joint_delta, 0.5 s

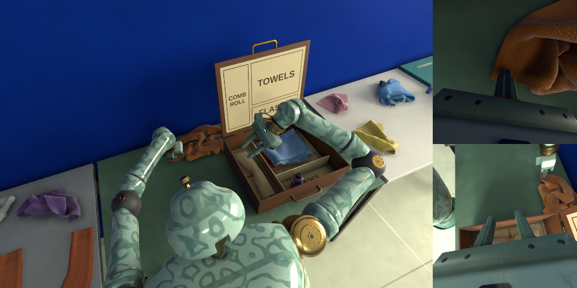R joints 136 76 -94 113 -74 90 -79, 473 -249 221, 11 67 -74, 99 0 14, 40. L joints 102 -1 -79 45 97 -91 56, 727 -2 18, 30 -11 -95, -29 -96 2, 0. Torso joints 156. Base. Camera -30 48 924, 62 -22 -75, -38 -92 -5

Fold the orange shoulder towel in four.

R501500500500500501500500 L500565495591563412531500 B500500500
